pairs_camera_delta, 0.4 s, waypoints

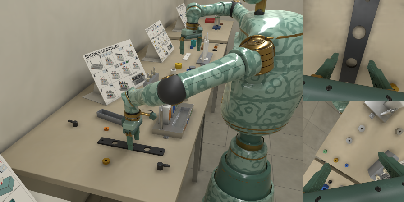R 217 -283 1577, -2 89 45, -83 24 -50, 110. L -76 176 1209, 0 89 45, -30 43 -85, 68. Base. Camera 730, 0 -89 -45

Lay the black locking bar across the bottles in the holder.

R: position x=+0 y=+0 z=+0 | L: position x=-2 y=+14 z=+10 rotation rx=+0.0 ry=-0.1 rz=+0.1 | base forward=+0 left=+0 turn_left=+0.0
